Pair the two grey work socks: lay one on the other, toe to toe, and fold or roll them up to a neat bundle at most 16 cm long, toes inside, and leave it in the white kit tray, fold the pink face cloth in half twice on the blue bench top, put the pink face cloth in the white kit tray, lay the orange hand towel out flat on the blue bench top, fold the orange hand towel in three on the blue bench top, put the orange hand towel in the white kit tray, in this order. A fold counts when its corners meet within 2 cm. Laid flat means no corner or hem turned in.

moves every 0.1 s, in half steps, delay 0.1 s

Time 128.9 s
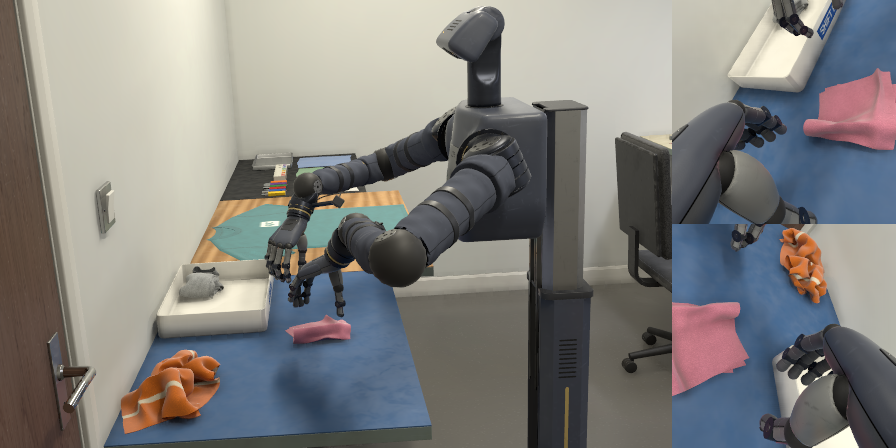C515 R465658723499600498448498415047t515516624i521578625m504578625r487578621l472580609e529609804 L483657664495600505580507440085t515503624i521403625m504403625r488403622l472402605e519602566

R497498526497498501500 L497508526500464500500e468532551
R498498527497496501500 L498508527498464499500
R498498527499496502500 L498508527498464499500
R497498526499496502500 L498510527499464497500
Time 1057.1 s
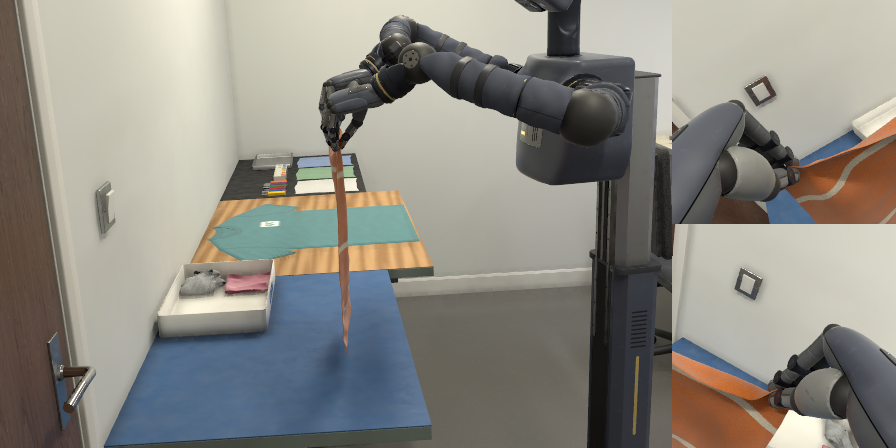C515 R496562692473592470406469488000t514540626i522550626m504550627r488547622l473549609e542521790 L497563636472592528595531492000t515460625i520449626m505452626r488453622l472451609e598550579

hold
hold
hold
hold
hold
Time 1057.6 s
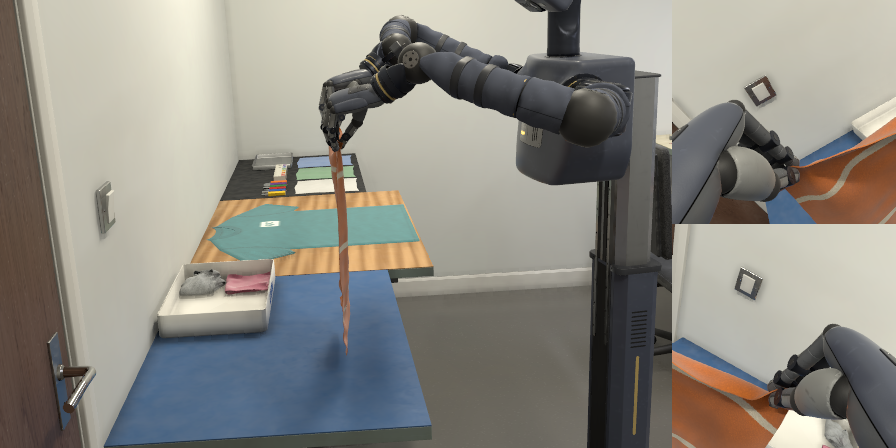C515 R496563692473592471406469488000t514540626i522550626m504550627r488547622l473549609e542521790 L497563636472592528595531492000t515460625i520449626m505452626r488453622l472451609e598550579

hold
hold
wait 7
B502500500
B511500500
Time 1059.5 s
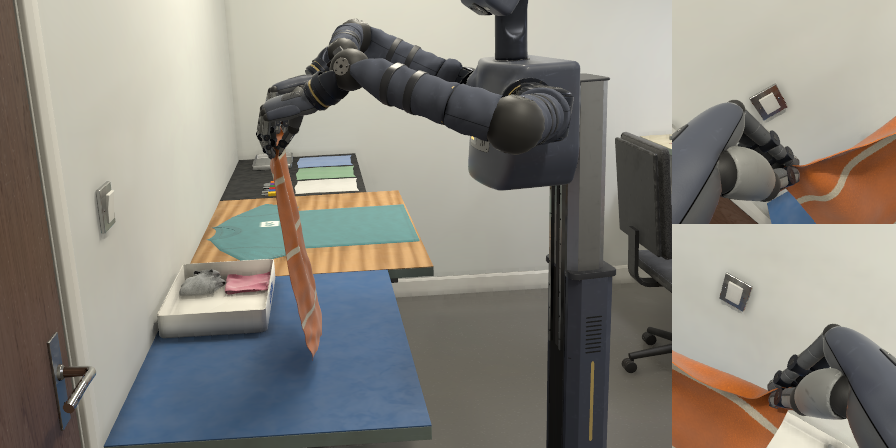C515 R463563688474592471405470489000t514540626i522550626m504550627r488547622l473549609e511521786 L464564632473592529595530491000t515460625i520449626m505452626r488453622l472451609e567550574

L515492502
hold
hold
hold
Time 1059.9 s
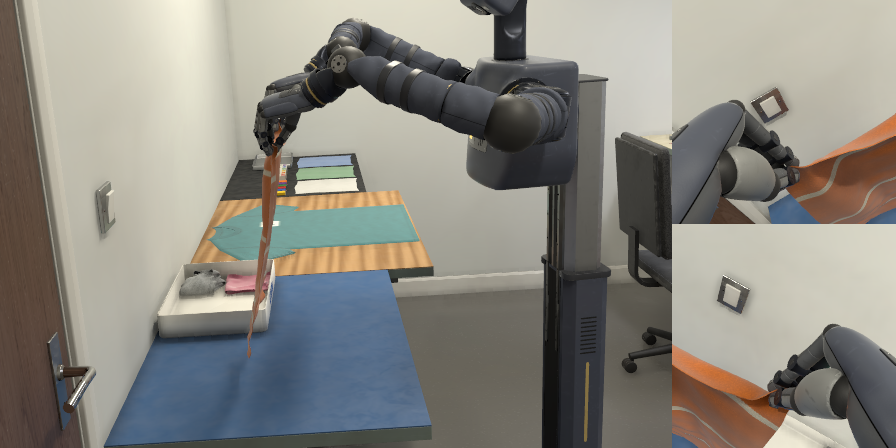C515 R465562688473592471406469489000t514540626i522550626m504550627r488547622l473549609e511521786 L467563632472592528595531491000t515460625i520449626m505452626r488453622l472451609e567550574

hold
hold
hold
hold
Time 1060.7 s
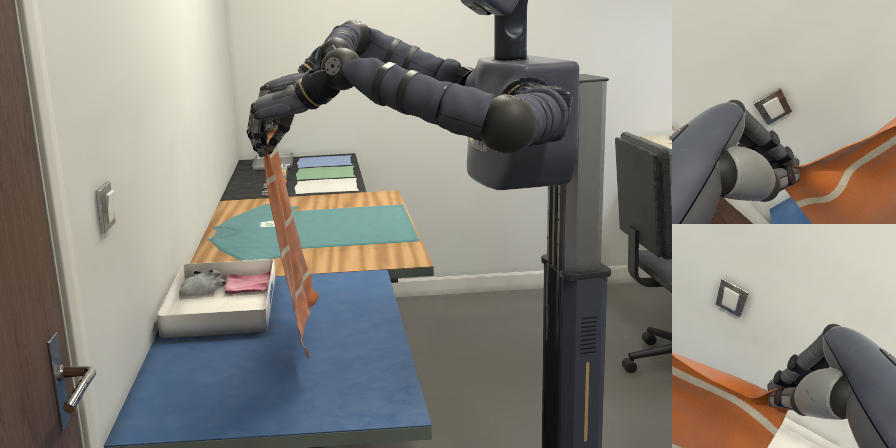C515 R458563687473591467406468490000t514540626i522550626m504550627r488547622l473549609e508525785 L459563630471591530594532493000t515460625i520449626m505452626r488453622l472451609e561551576

R416506493489498503500t502515495e486524487 L418504482505496503500
R421504493491498504500t502517494i499491496m501494497e486524485 L423500485504496505500
R427504494493500505500t502519494i498490496e484524479 L427502490
R429504498t503521493i498489496m501493497e486520476 L428504493500500504500
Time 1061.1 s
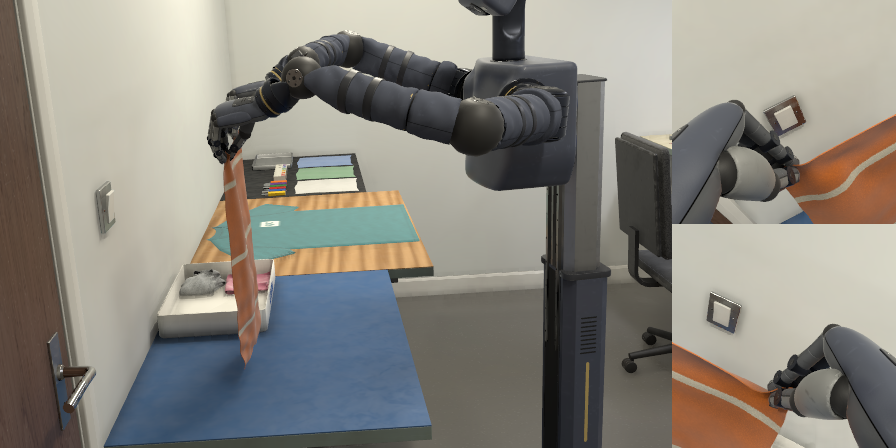C515 R439564685472588461406466491000t514540626i522550626m504549626r488547622l473549609e505530781 L441564626469589532594534495000t515460625i520449626m505452626r488453622l472451609e549552583

R429504498498500503500t503522492i498488495e488516472 L429504495500500504500
R429506498t503524491m501492496e488518470 L429504498
R431506499498500503500i498488495e487518467 L431504499501498503500
R433504500500500504500 L431504499500498504500
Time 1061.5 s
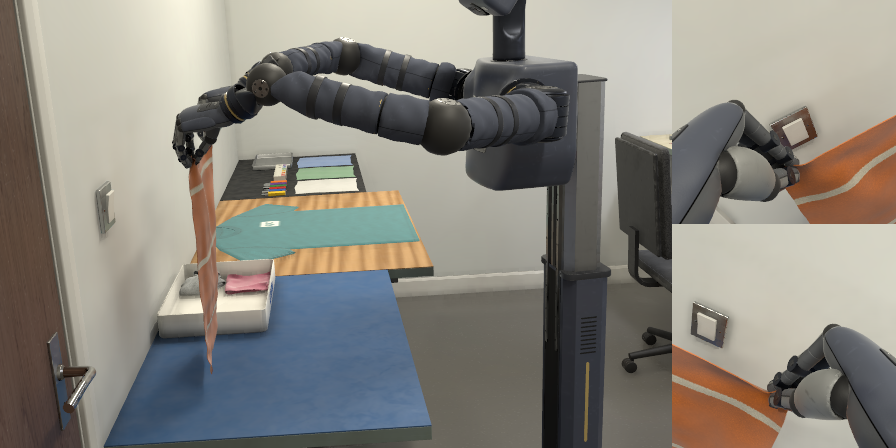C515 R423565684471587460407464491000t514540626i522549625m504549627r488547622l473549609e503534774 L425565625468589533593536495000t515460625i520449626m505452626r488453622l472451609e537552594

R437504500 L437504498
R447502499 L447504499
R470500499 L470502499
R491498499 L491498499
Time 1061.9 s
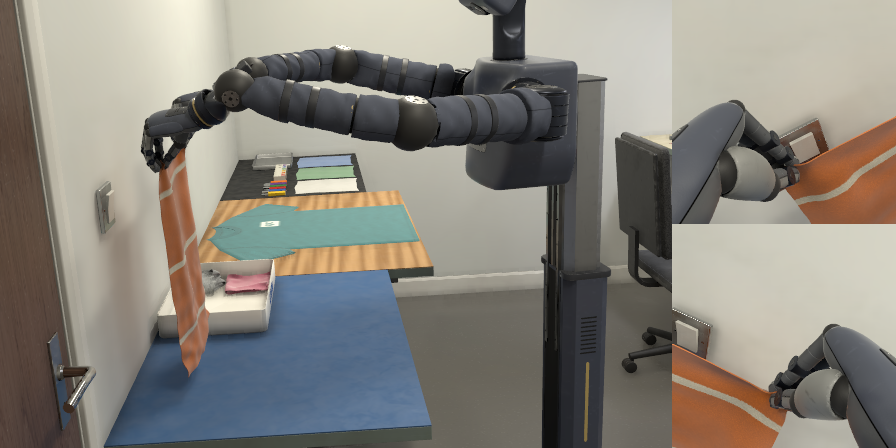C515 R411566684470586460407463491000t513540626i520549625m504549627r488547622l473549609e501538767 L412567625467588533593537495000t515460625i520449626m505452626r488453622l472451609e528552606

Rt503522493i500490496
R504498500499500502500t503516495i500492497m500495497
Rt503515496i500493498
hold
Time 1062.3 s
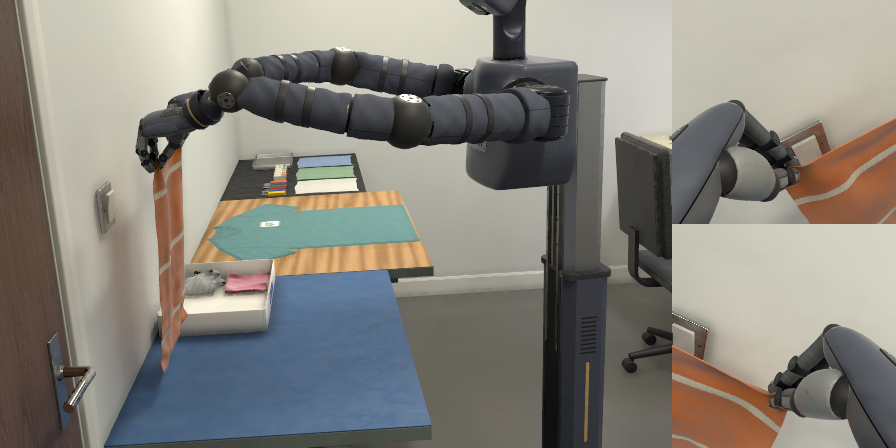C515 R411566684469586459408462491000t513540626i521549625m504549627r488547622l473549609e501538767 L412566625466588532593537496000t515460625i520449626m505452626r488453622l472451609e527552607

hold
hold
hold
L503498499
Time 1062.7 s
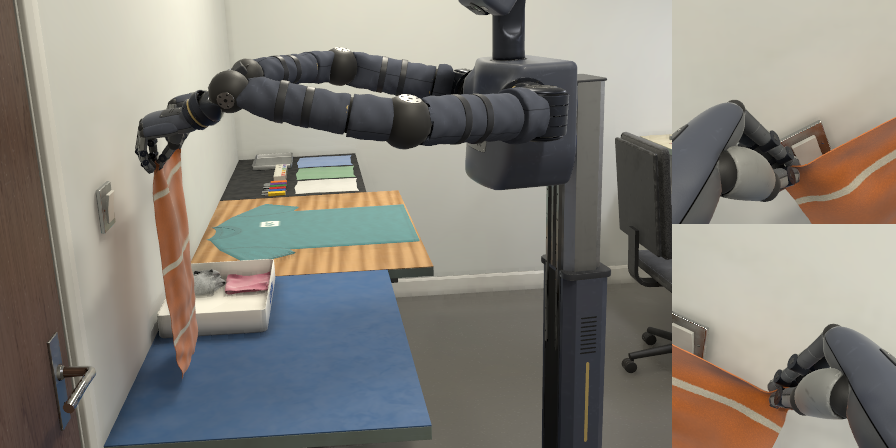C515 R410566684469586459408463491000t513540626i522551626m503550627r488547622l473549609e501538767 L412566625466588532593537496000t515460625i520449626m505452626r488453622l472451609e527552607

L501498498
hold
hold
hold
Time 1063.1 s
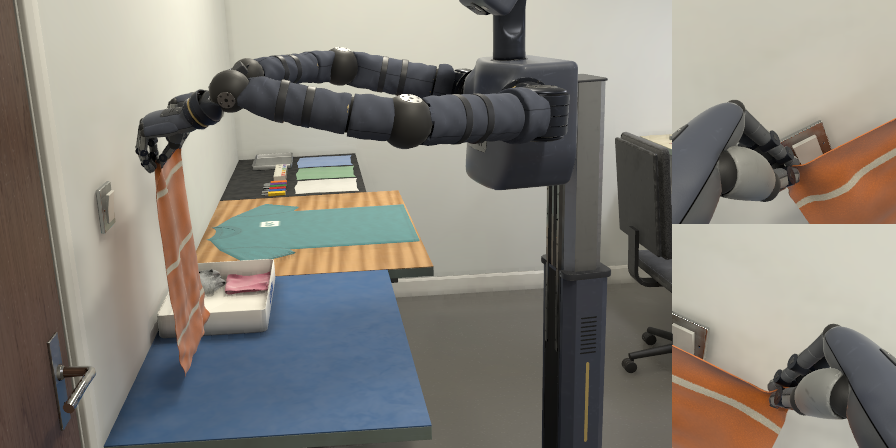C515 R410566684469586459408462491000t513540626i522551626m503550627r488547622l473549609e501538767 L412566625466588532593537496000t515460625i520449626m505452626r488453622l472451609e527552607

hold
hold
hold
hold
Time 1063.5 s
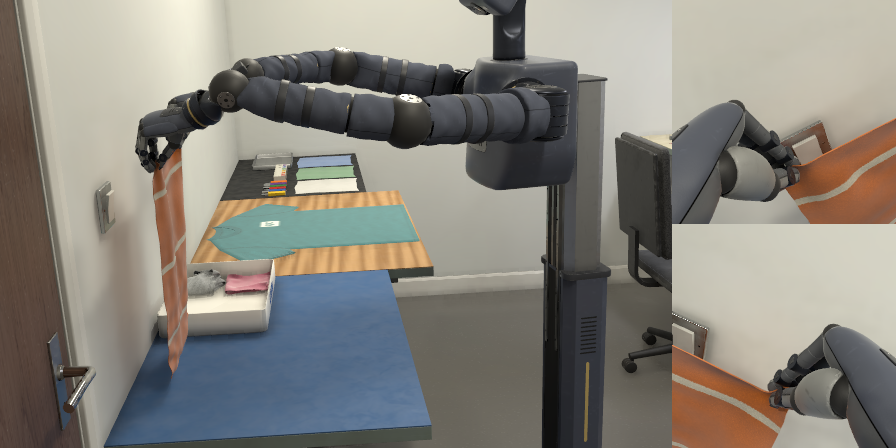C515 R410566684469586459408462491000t513540626i522551626m503550627r488547622l473549609e501538767 L412566625466588532593537496000t515460625i520449626m505452626r488453622l472451609e527552607

hold
hold
hold
hold
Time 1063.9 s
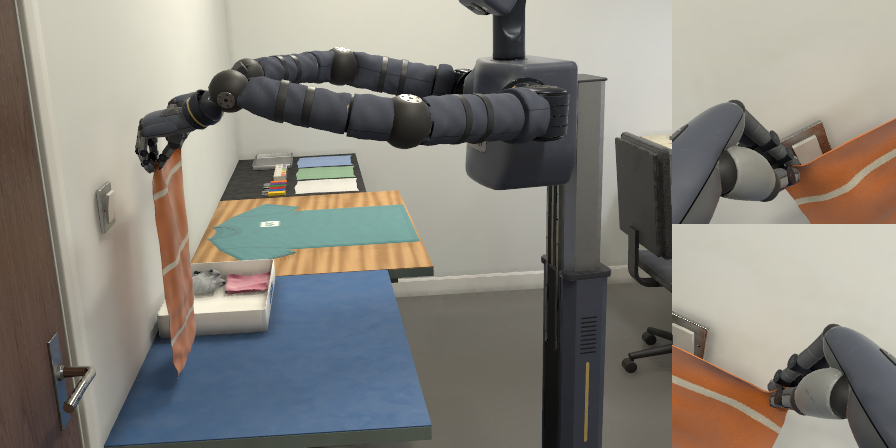C515 R410566684469586459408462491000t513540626i522551626m503550627r488547622l473549609e501538767 L412566625466588532593537496000t515460625i520449626m505452626r488453622l472451609e527552607

hold
hold
hold
hold
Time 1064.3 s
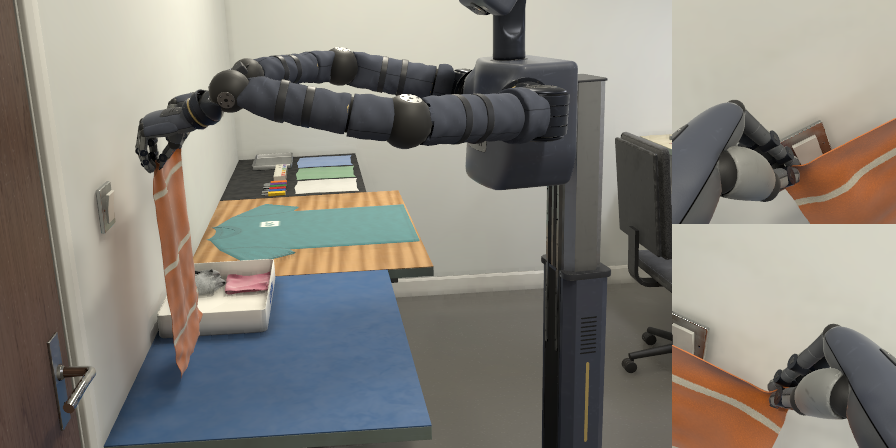C515 R410566684469586459408462491000t513540626i522551626m503550627r488547622l473549609e501538767 L412566625466588532593537496000t515460625i520449626m505452626r488453622l472451609e527552607

hold
hold
hold
hold
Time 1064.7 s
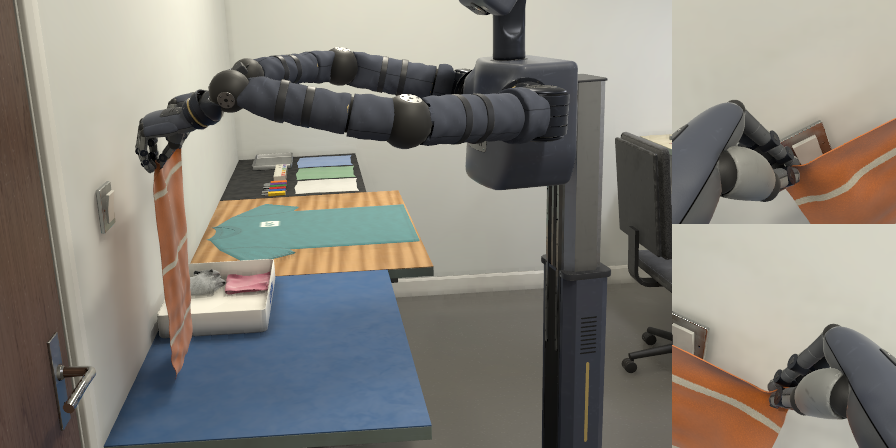C515 R410566684469586459408462491000t513540626i522551626m503550627r488547622l473549609e501538767 L412566625466588532593537496000t515460625i520449626m505452626r488453622l472451609e527552607

hold
hold
hold
hold
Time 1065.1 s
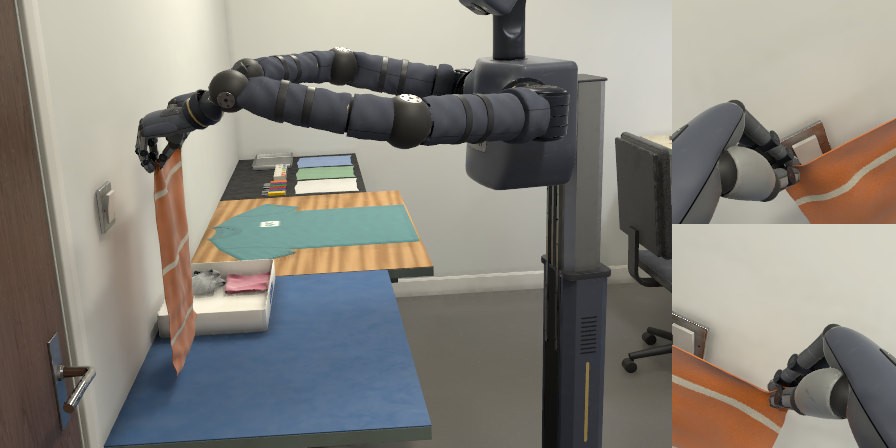C515 R410566684469586459408462491000t513540626i522551626m503550627r488547622l473549609e501538767 L412566625466588532593537496000t515460625i520449626m505452626r488453622l472451609e527552607

hold
hold
hold
hold
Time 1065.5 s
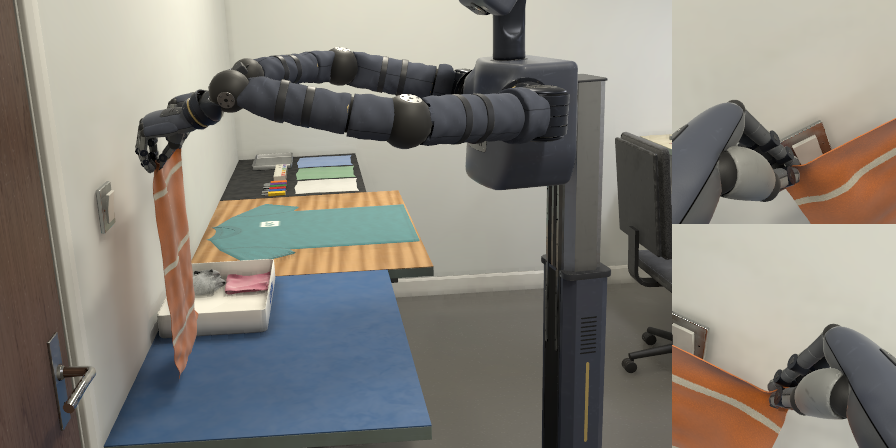C515 R410566684469586459408462491000t513540626i522551626m503550627r488547622l473549609e501538767 L412566625466588532593537496000t515460625i520449626m505452626r488453622l472451609e527552607

hold
hold
hold
hold
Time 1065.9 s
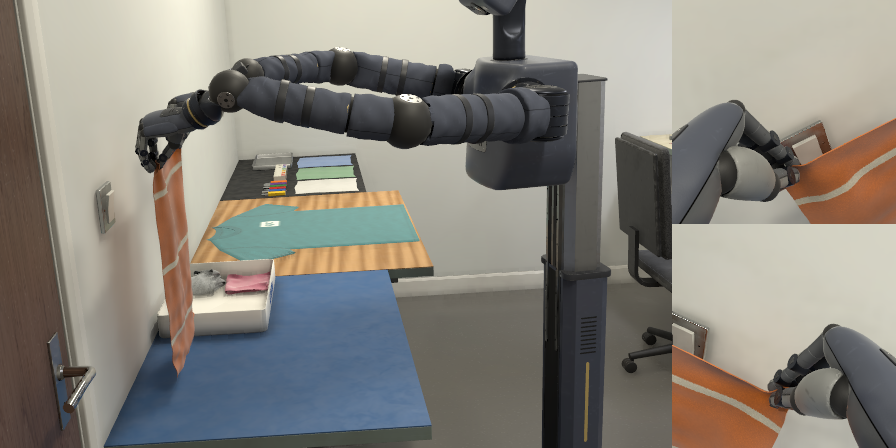C515 R410566684469586459408462491000t513540626i522551626m503550627r488547622l473549609e501538767 L412566625466588532593537496000t515460625i520449626m505452626r488453622l472451609e527552607

hold
hold
hold
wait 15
R516518500501500498500 L516518500
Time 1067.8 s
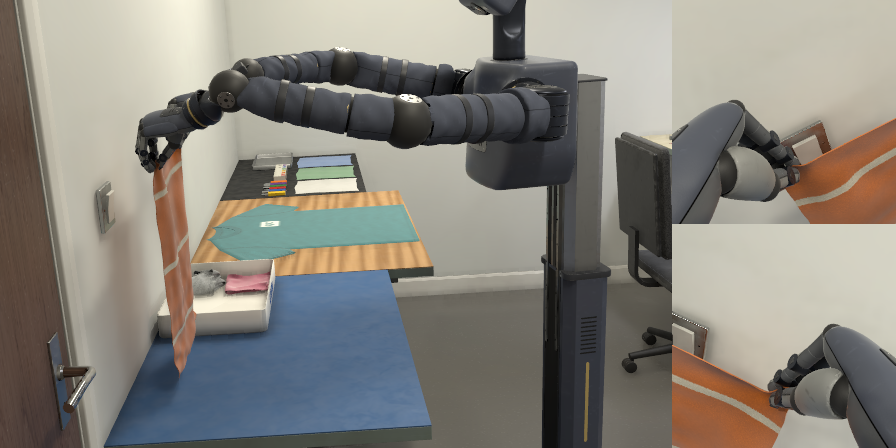C515 R410566684469586459408462491000t513540626i522551626m503550627r488547622l473549609e501538767 L412566625466588532593537496000t515460625i520449626m505452626r488453622l472451609e527552607

R532538500 L534540501499500497500
R547556500500502496500e502508529 L548558501500500496500e544526440
R558566499501502494500e502510532 L558568499501502494500e550526439
R566574502501500494500e501516533 L567574500501502494500
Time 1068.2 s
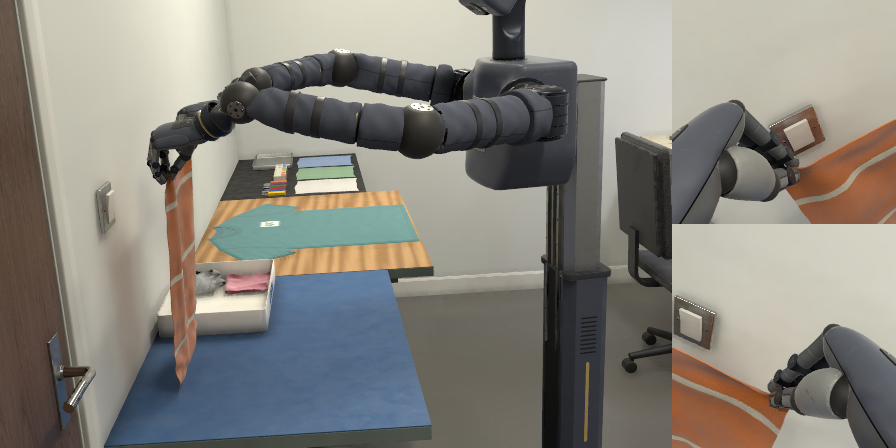C515 R418576684471587460407465492000t513540626i522551626m503550627r488547622l473549609e501540773 L419576625468589532594535496000t515460625i520449626m505452626r488453622l472451609e536557594

R571578502500500493500 L572576503501500494500
R572578503500500493500 L572578503500500493500
R572578503501498494500 L572578503500502493500
R573578501501498494500 L573580501500502493500
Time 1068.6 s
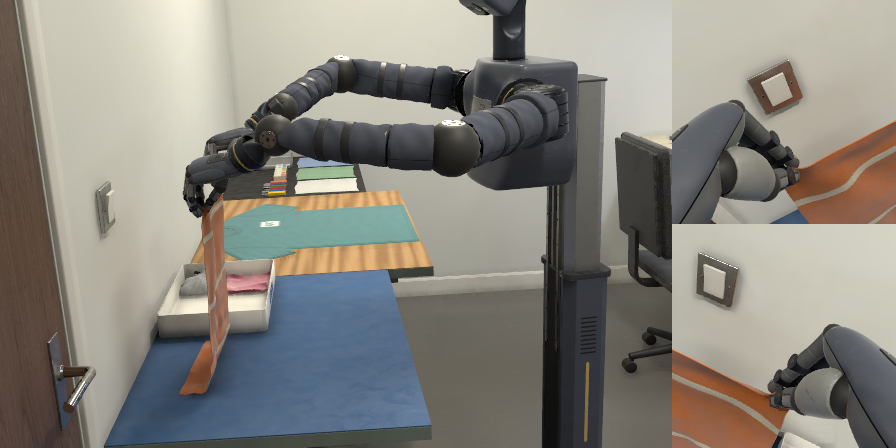C515 R432591684474588460405468492000t513540626i522551626m503550627r488547622l473549609e501545779 L433591625471590532595531496000t515460625i520449626m505452626r488453622l472451609e546562585

R573580501501500494500e499536513 L573580501501500494500
R573580501501500494500e499536509 L573578501501500494500
R572578503501500494500e500540504 L573578501500500493500
R572580503501500494500e501544505 L572578503e544516480
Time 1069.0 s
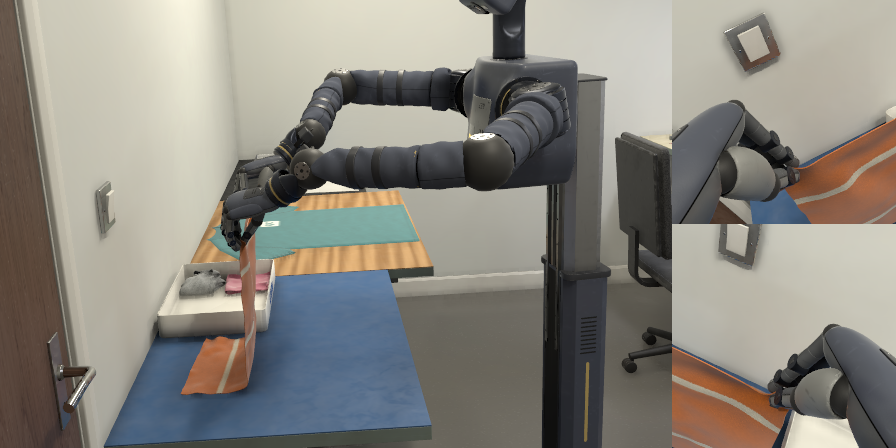C515 R450611685478589461404473491000t513541626i522551626m503550627r488547622l473549609e501556783 L452611626476592532596527496000t515460625i520449626m505452626r488453622l472451609e561568577

R571578502501500494500e501548505 L571578502499502495500
R571578502500500496500e503554499 L571578502500502496500
R571582502e504554498 L571582502
R567582500e505556491 L566580502
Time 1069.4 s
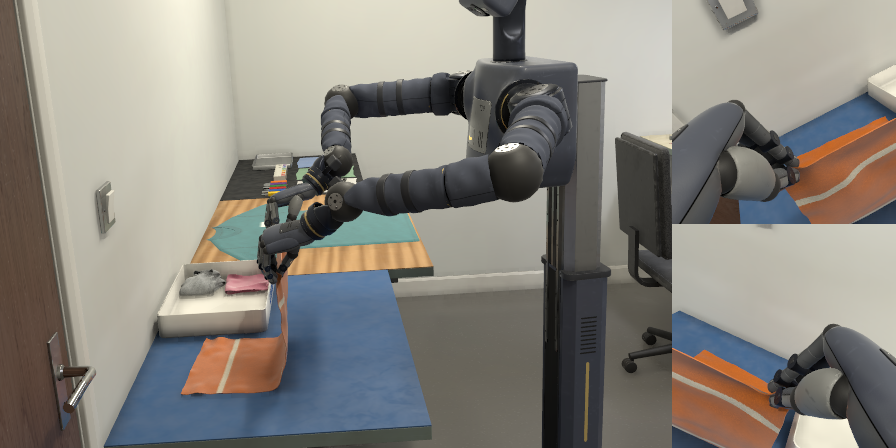C515 R466628685481590461403476491000t513541626i522551626m503550627r488547622l473549609e502567783 L467628626479592532597524495000t515460625i520449626m505452626r488453622l472451609e572572573

R563582500501500503500e509566489 L562582501501500503500
R557582501500500507500e512570491 L557582501500500507500
R556582503499500509500e515570486 L556582503501500510500
R555576502498500511500e518568485 L554576504500500512500
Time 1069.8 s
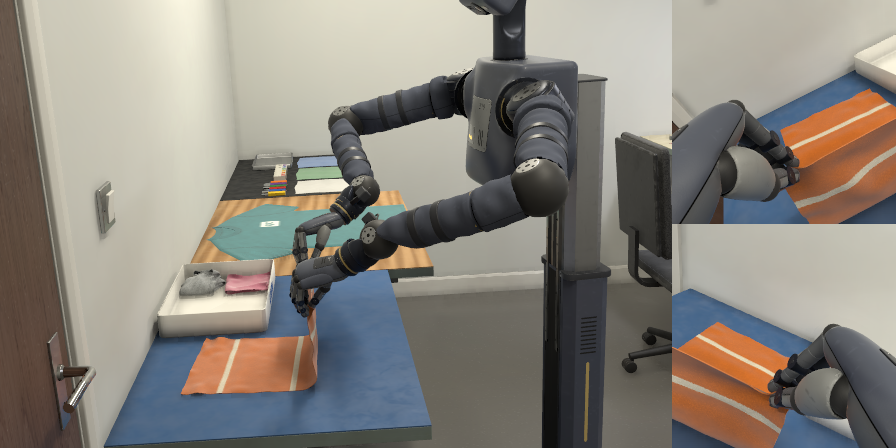C515 R480646685478589461404473491000t513541626i522551626m503550627r488547622l473549609e504582780 L481646626476591532596527495000t515460625i520449626m505452626r488453622l472451609e582582573

R550570502498500511500e521564484 L550570502500500512500
R548562501498500511500e522558483 L548564501500500512500
R546554501499500513500e522554483 L547556502500500512500
R545550503498500515500e523552481 L546552501501500514500
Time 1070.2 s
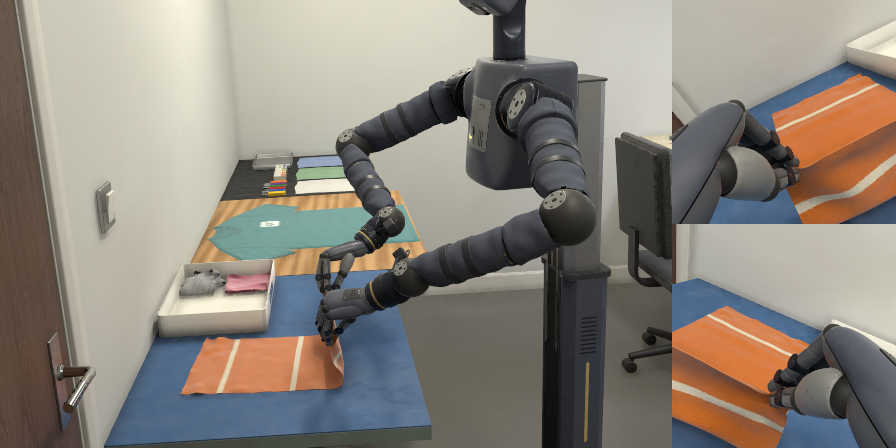C515 R490661686471587460407465492000t513541626i522551626m503550627r488547622l473549609e509595777 L491661627468589533593536496000t515460625i520449626m505452626r488453622l472451609e596596577

R550550502499500518500e527554478 L550552502502500517500
R555550502500500521500 L557552501501500519500
R560546500498500520500e549570487 L561548499500500521500
R562538501498500520500e553568492 L563542500500500521500
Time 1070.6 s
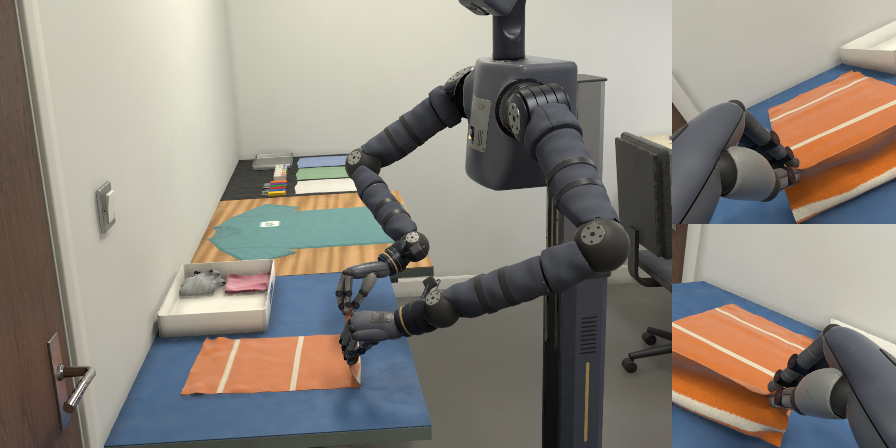C515 R501672686459581459413452492000t513541626i522551626m503550627r488547622l473549609e517609773 L502672627456583534588548495000t515460625i520449626m505452626r488453622l472451609e616612591

R561530503498500520500e552558491 L562532501501498519500
R559524502499500518500e553554496 L560524500502498517500
R557518501498500515500e552548498 L556518500501500514500
R553514501499500513500e550542502 L553516501501500514500
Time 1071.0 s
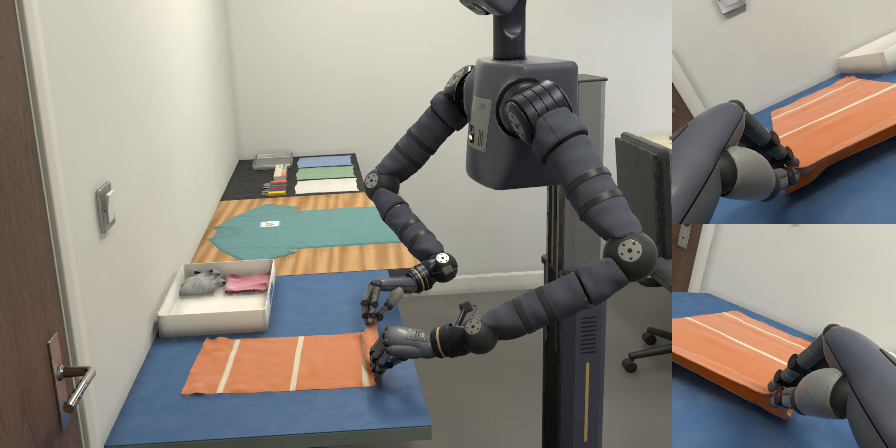C515 R514678686448575458420440493000t513540626i522550626m503550627r488547622l473549609e528621771 L516678627445576534580559496000t515460625i520449626m505452626r488453622l472451609e631619607

R543512502498500511500e543532502 L544512500500500512500
R522506501e522516501 L522506501
hold
hold
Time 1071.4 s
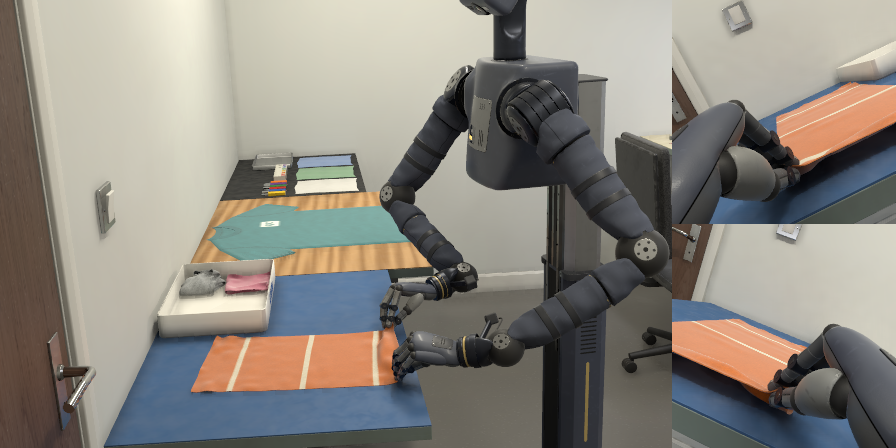C515 R522679686444571457424435493000t513540626i522550626m503550627r488547622l473549609e534625772 L523679627440573534576565496000t515460625i520449626m505452626r488453622l472451609e636620612

hold
hold
R502500501t502514496
Rt502509497i499496498m501499498r499504500l499503500 Lt502485494i500507497m499502498r499496500l500497500
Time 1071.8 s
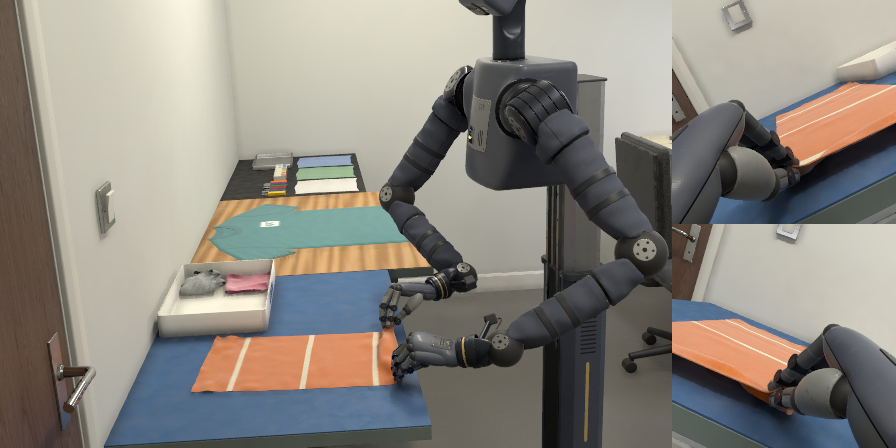C515 R521679686444571457424436493000t513540626i522550626m503550627r488547622l473549609e534625772 L523680627440573534576564496000t515460625i520449626m505452626r488453622l472451609e636620612

Rt502498499i500509501m500508499r499514502l498509501 Lt501499498i501493501m499491500r499486502l499490501
Rt502488499i500515500m501516499r500517501l499516500 Lt500511499i500486500m499480502r500483501l499483501
Rt502485499i500516500r500516499l500517500 Lt500514500i500485500m500484500r500484499l500483500
Rm500511500 Lt500514501i500488499m500488499l501490499
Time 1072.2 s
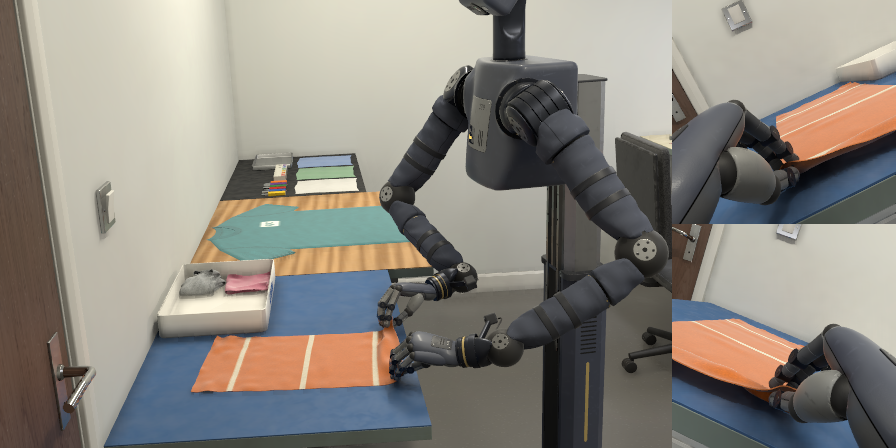C515 R521679686444571457424436493010t515536625i521560626m504560625r487561623l471560610e534625772 L522680627440573534576564496009t515464624i521441626m504439627r487439623l471439610e636620612

Rr500505499l501507499 Lt500507500i500495499m500496498r500495499l501494499
Ri500501500m500502500 Lt500502500
hold
hold
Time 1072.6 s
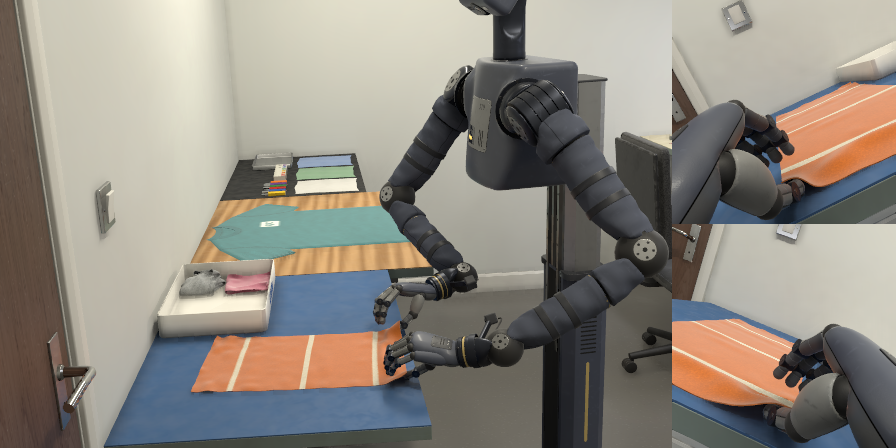C515 R521679686444571457424436493026t515526625i521568626m504567625r487567622l473570609e534625772 L523680627440573534576564496027t515474624i521433625m504432625r487432622l472430609e636620612

hold
Rt500501500
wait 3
R516500505 L514500496
R531500511e522512513 L527500490
R537498519502500501500e531516525 L531498483
R537496528e526510531 L530494476501498498500
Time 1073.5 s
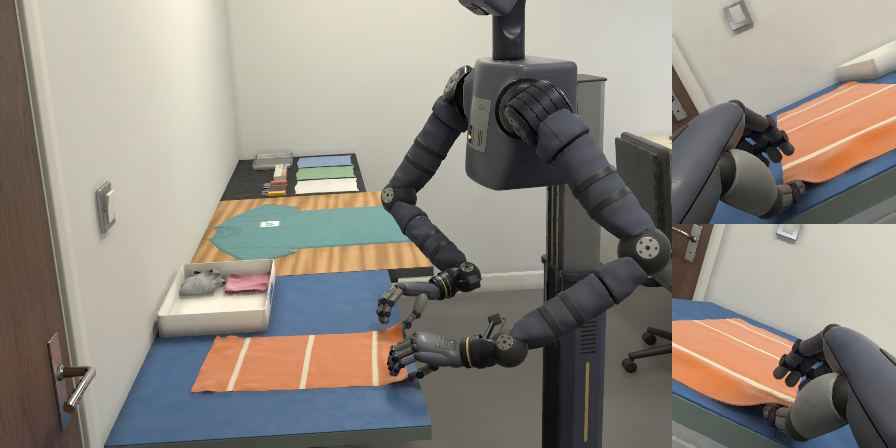C515 R525679688444571457424436493026t515527625i521568626m504567625r487567622l473570609e538627775 L526680626440573534576564496027t515474624i521433625m504432625r487432622l472430609e639618612

R533492538501500498500e521504540 L528490468500498496500
R527486546500500496500e523498555 L524484463498500492500
R509470547504502486500e507484564 L510468459496502484500
R489452542509502477500e482466562 L493450464495502476500
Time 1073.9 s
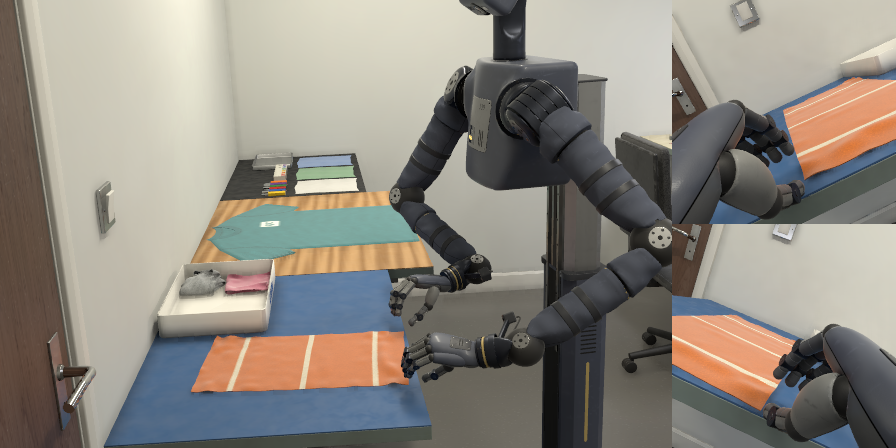C515 R532677697446573459422438492026t515527625i521568626m504567625r487567622l473570609e541626786 L532677618444576533580560496027t515474624i521433625m504432625r487432622l472430609e642610604

R472440537510502471500e467454557 L477440468493500473500
R458438531512504468500e462450549 L465440473491500472500
R445444519516504468500e456450532 L448444486489502471500
R436454507517504471500e453454512 L438452496488502472500
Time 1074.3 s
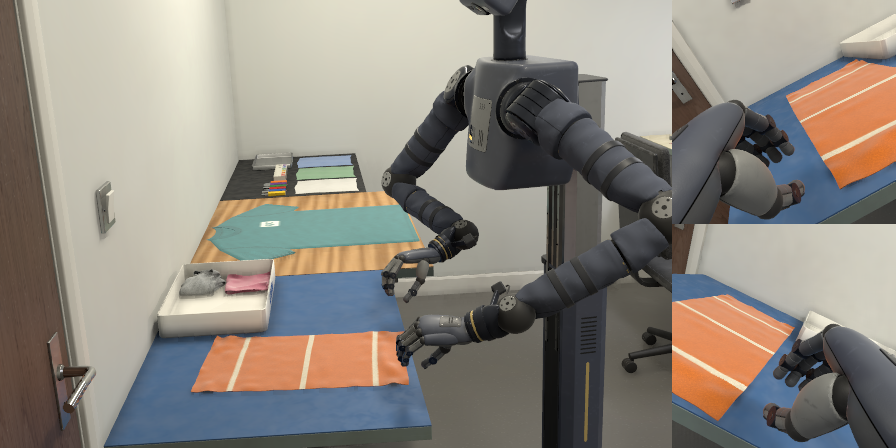C515 R526664705463587467410458490026t515527625i521568626m504567625r487567622l473570609e533616796 L527664612462588529590542493027t515474624i521433625m504432625r487432622l472430609e630589581

R447468499513504478500e462466501 L447468499490500478500
R464480498510502487500 L465482500492498486500
R473486498507502492500 L475486504493500491500
R476486498505502491500 L478486501495500493500
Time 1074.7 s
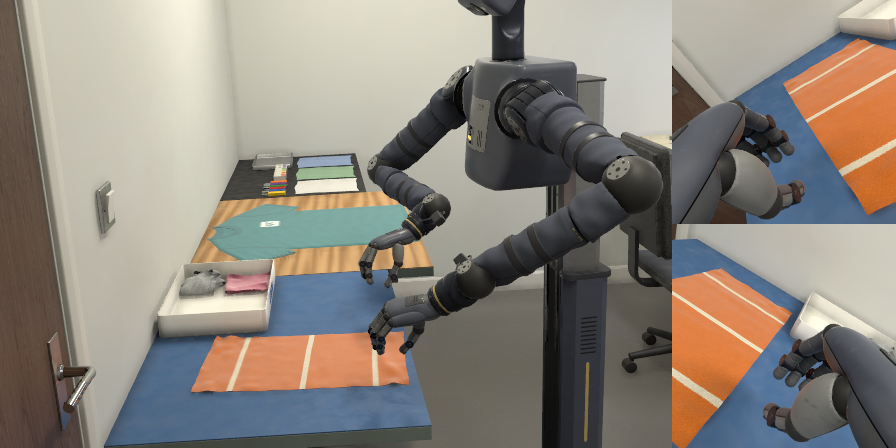C515 R516658705476594476405473488026t515527625i521568626m504567625r487567622l473570609e527610796 L517659611475594522596528490027t515474624i521433625m504432625r487432622l472430609e612575571

R474488497506502490500 L475486499495500493500
R470488496507502492500 L472488500494500490500
R465486496508502491500 L466486499493500489500
R461482496510502487500e470474487 L462482501494500487500
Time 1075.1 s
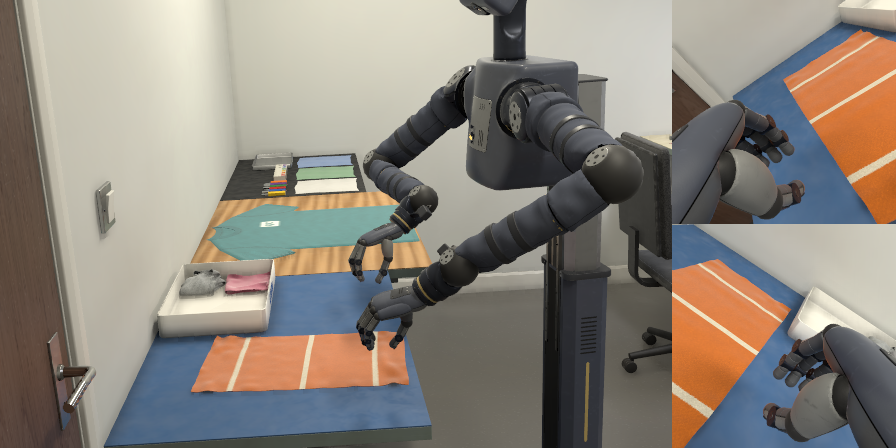C515 R510656704482597481403480489026t515527625i521567626m504567625r487567622l473570609e523607795 L512656611482597518597520490027t515474624i521433625m504432625r487432622l472430609e604572569

R471486497508502491500e477478489 L475486504496500491500
L491492504498502496500
L499498502
R503500499500500500500 L500498500500500500500
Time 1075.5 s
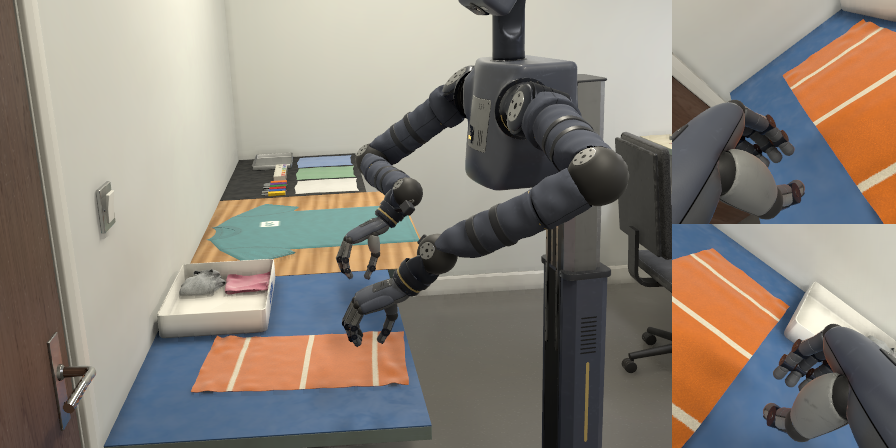C515 R505654704487598485402486489026t515527625i521568626m504567625r487567622l473570609e520604793 L508654611488598515598514488027t515474624i521433625m504432625r487432622l472430609e601573569

R502500501
R498500499t500498500i500501500m500501500r500502500l500501500 L497500501t500502500i500497500m500498500r500497500l500497500
R484504491501502498500t500490500i500510500m500510500r500510500l500509500 L481502509498498499500t500510500i500490500m500491500r500490500l500490500
R466506483504506498500 L459506518497498498500
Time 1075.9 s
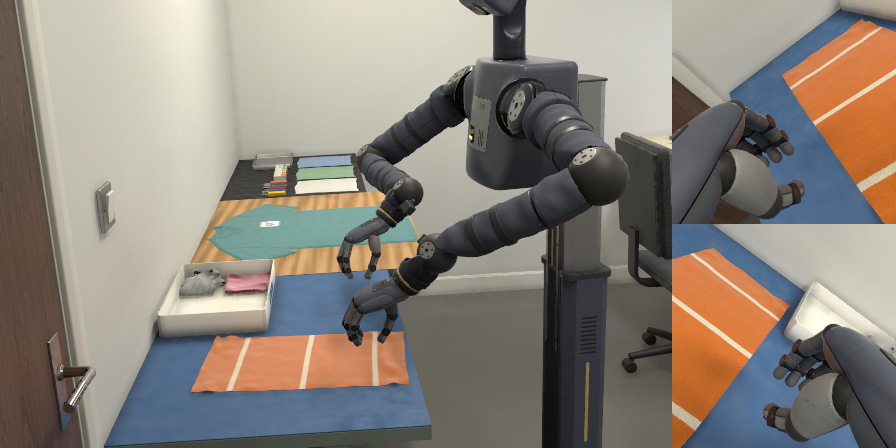C515 R505654704488598486402486489027t515526625i521568626m504568625r487568622l473570609e520604792 L507654611488598515598514489029t515475624i521431625m504431625r487431622l472429609e600575569

R443510471507508495500 L434510529496496495500e455568518
R425514461509510493500l500503500 L414514536494496494500e436584530
R419516457509512493500 L404516541494496494500
R419516457510512494500e474492429 L401514542493494496500
